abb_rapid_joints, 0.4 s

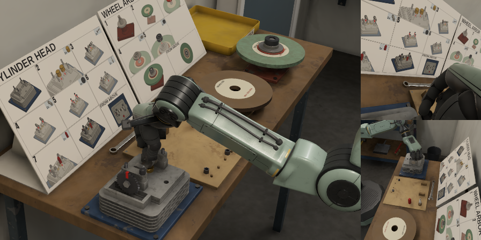R joints -25 17 93 -31 -82 48, 658 171 110, 7 -3 -100, 90 -43 7, 4, tips 23 39 129, 26 72 130, 8 52 90, -13 48 80. Torso joints 774. Camera -160 905 918, 58 -60 -55, -69 -72 5
MoveAbsJ [-25.3,16.8,93.4,-30.8,-82.2,47.7], vmax, fine, tool0;
g_MoveTo 3.9;
Set_thumb [23.1,39.5,128.6];
Set_index [25.5,72.5,130.2];
Set_middle [8.3,52.5,89.6];
Set_ring [-13.3,48.0,80.0];
Set_torso [773.8];

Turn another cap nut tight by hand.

MoveAbsJ [-23.9,18.1,91.3,-30.9,-81.7,47.5], vmax, fine, tool0;
g_MoveTo 5.1;
Set_thumb [23.0,39.5,128.6];
Set_index [23.1,74.7,130.5];
Set_middle [8.3,52.5,89.2];
Set_ring [-13.3,48.4,79.5];
